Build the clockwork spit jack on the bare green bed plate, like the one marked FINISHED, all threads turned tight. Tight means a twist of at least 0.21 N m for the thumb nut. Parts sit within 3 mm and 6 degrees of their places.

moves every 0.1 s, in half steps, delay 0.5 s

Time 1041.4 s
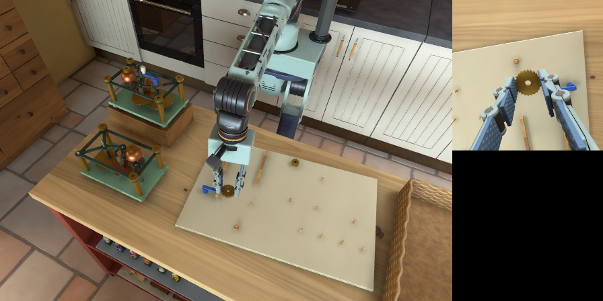C550 R503670360498599489403500523034e537586449

B500464500
B500465500
B500466500
B500467500
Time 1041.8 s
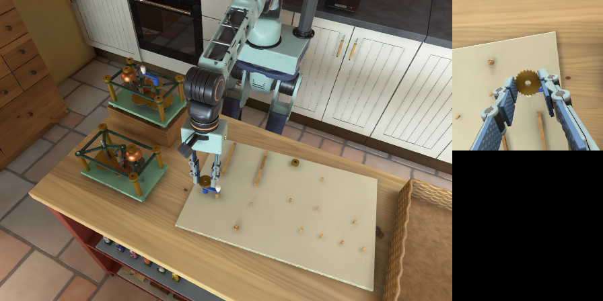C550 R488670368498599489403500523034e522586457

B500468500
B499470500
B499471501
B500473501
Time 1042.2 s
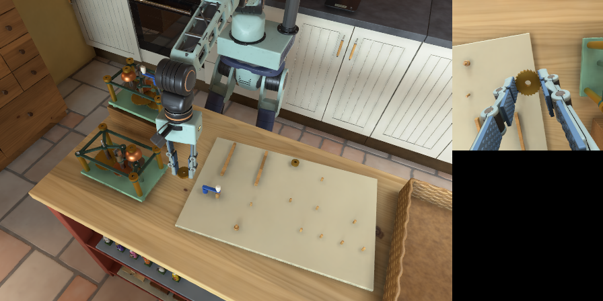C550 R471670376498599489403500523034e503586466

B500475500
B500477500
B500479500
B500482500
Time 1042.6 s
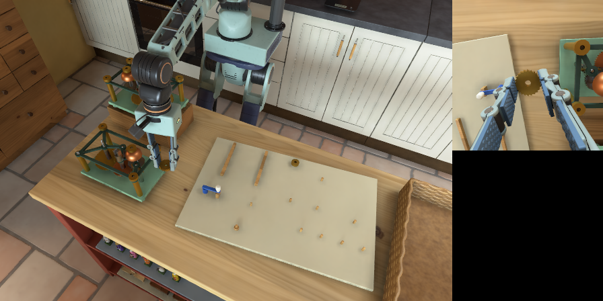C550 R460670381498599489403500523034e494586470

B500484500
B500486500
B500488500
B500490500
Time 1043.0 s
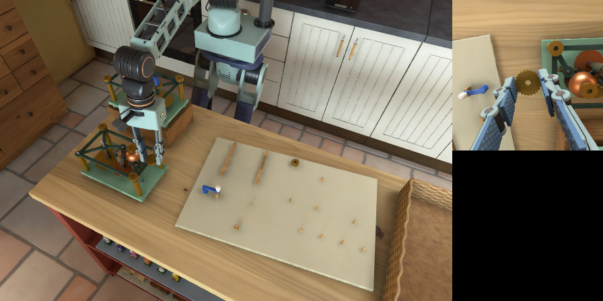C550 R449670387498599489403500523034e482586476

B500493500
B500495500
hold
hold
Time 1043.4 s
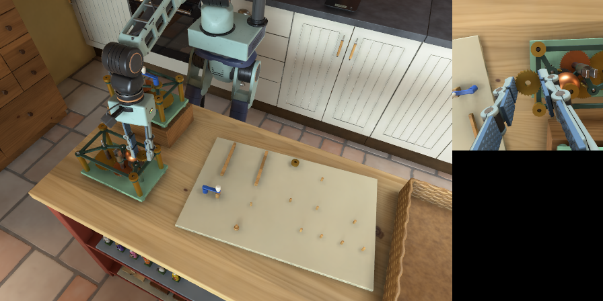C550 R443670389498599489403500523034e476586479

hold
R498494502
R489486507500502500500
R465482522500506500500
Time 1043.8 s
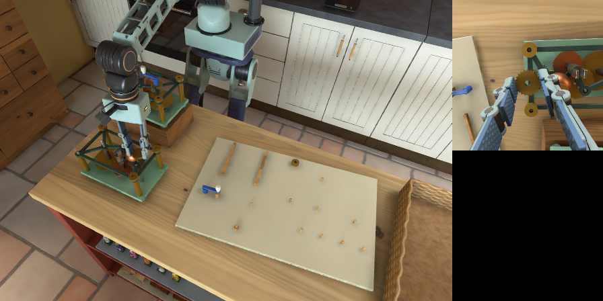C550 R440670391498599489403500523034e474586480

R439484540500512500500
R418492551500516498500
R407502556500516500500
R407516558502516500500
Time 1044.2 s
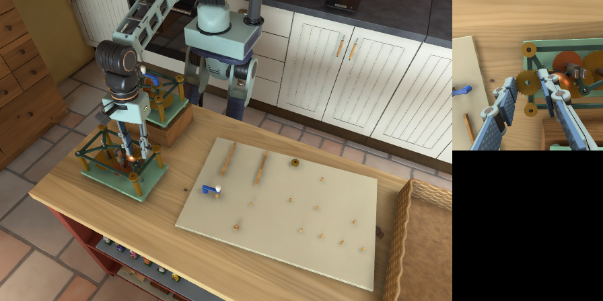C550 R440670391498599489403500523034e474586480

R414522555502518500500
R420532550500516502500
R437538539500512502500
R465530522
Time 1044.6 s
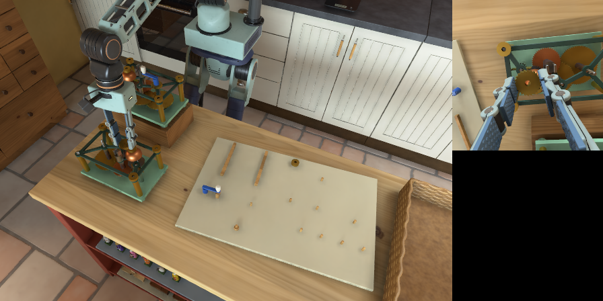C550 R425667400497599489405501532034e468580485

R487518507500502500500
hold
hold
hold
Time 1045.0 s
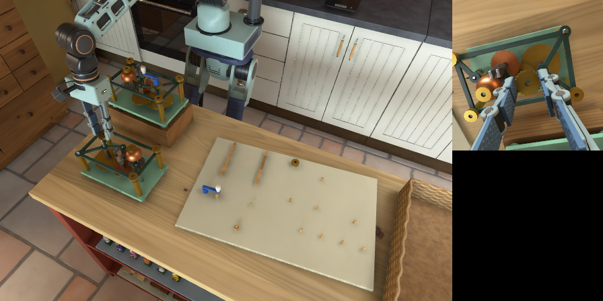C550 R409671411496599490409500542034e462579488

R502506498
R505512494
R507516495
R504514496
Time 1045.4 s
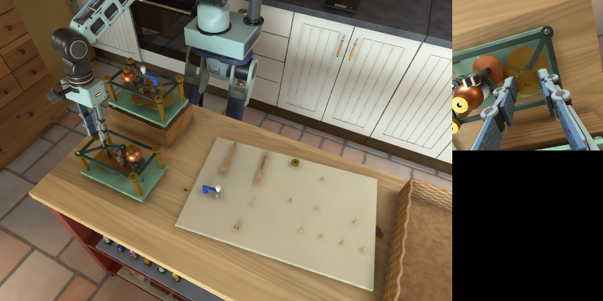C550 R404676414495599490411500545034e459581488

R502514498500498500500
R502512498
R500506500
hold
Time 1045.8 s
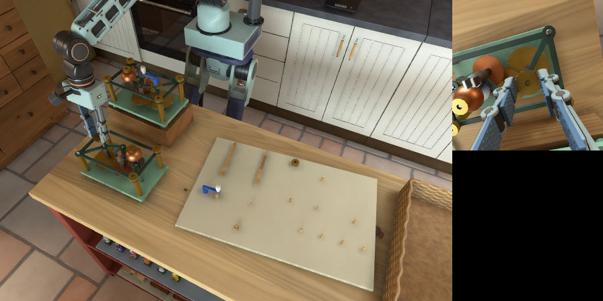C550 R405678413495599490411500545034e460581487

hold
R500518500
R500536500
R500534500
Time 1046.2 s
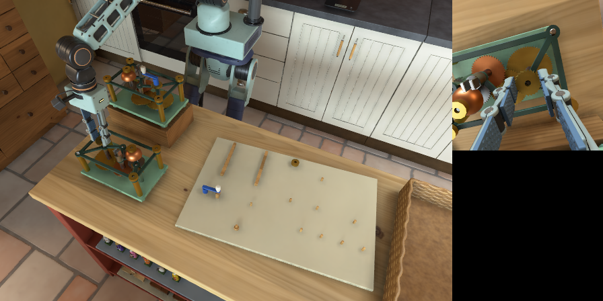C550 R405681413495599490410500544034e460582487

R500518500
R500508500
hold
hold
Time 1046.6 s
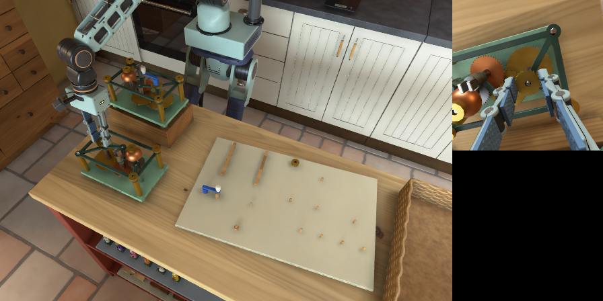C550 R405685413495599490410500544034e459584486

R500504500500500500510
hold
hold
hold
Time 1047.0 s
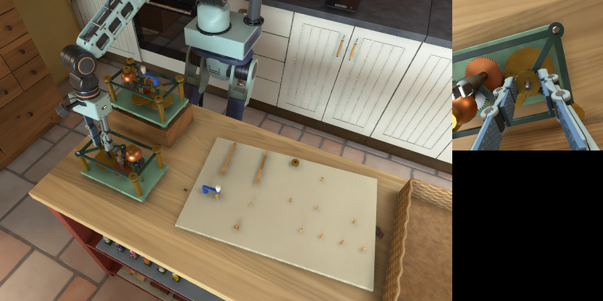C550 R405687413495599489410500544034e459585485

R500488500
R502464500
R518440500500496500500
R544428501500488498500
R576436502500480496497
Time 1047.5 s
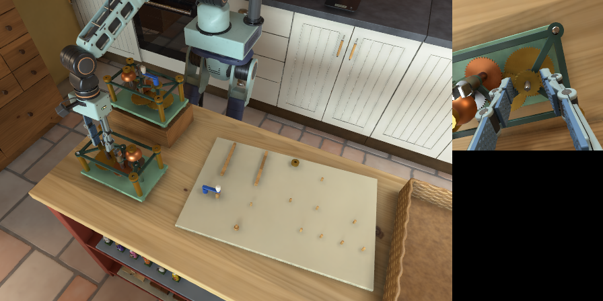C550 R405687413495599489410500544044e459585485

R602454501498474496500e554446524
R619474501498470496500e556452524
R627488502498466496500
R627500502498466496500
